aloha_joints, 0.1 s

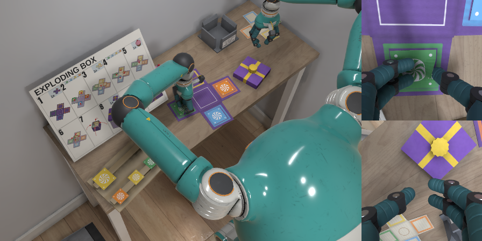R joints 139 82 -119 97 112 -74 -31, 522 -332 910, -1 0 -100, 43 90 -1, 16, tips 0 -17 145, 12 16 146, -12 16 146. L joints 116 42 -93 90 -81 75 -116, 503 40 799, -6 1 -100, -99 12 6, 21, tips 0 20 145, 12 -17 146, -12 -18 146. Torso joints 388. Base. Camera -162 503 2021, 43 -29 -85, -56 -83 0
[2.030, 0.735, -1.618, 1.578, -1.408, 1.308, -2.018, 0.16, 0.000, 0.020, 0.145, 0.012, -0.017, 0.146, -0.012, -0.018, 0.146, 2.423, 1.433, -2.072, 1.695, 1.961, -1.292, -0.537, 0.13, 0.000, -0.017, 0.145, 0.012, 0.016, 0.146, -0.012, 0.016, 0.146, 0.388, 0.000, 0.000, 0.000]

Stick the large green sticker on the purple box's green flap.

[2.026, 0.733, -1.621, 1.584, -1.408, 1.307, -2.012, 0.36, 0.000, 0.031, 0.146, 0.012, -0.032, 0.148, -0.012, -0.032, 0.148, 2.424, 1.433, -2.071, 1.694, 1.961, -1.293, -0.538, 0.13, 0.000, -0.018, 0.146, 0.012, 0.016, 0.147, -0.012, 0.015, 0.147, 0.388, 0.000, 0.000, 0.000]
